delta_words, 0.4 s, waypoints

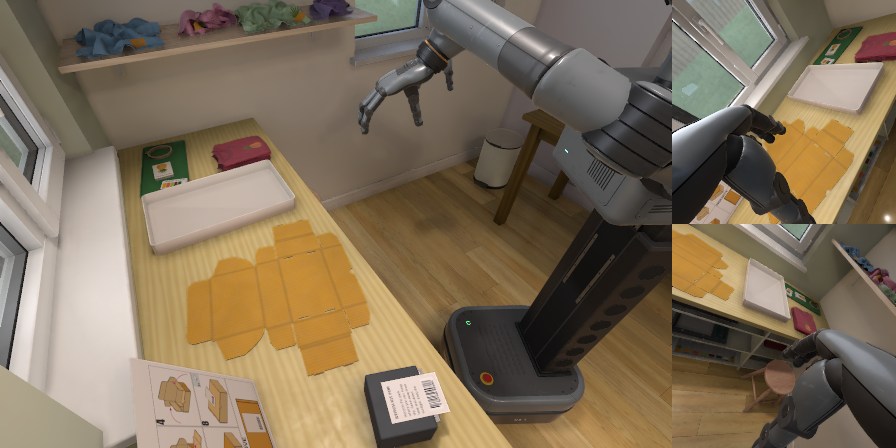R 309 458 1137, -1 100 0, -100 -1 -1, 96, tips 17 -13 122, 29 106 123, 6 107 125, -18 107 121. L 114 354 699, -1 100 0, 100 1 1, 96, tips 17 13 122, 29 -106 123, 6 -107 125, -18 -107 121. Base. Camera 783, -1 69 73, 100 2 0

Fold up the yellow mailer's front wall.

R left 5 down 1 near 1 tipaway 0t500500500 L left 6 down 3 near 1 tipaway 0 B577503541
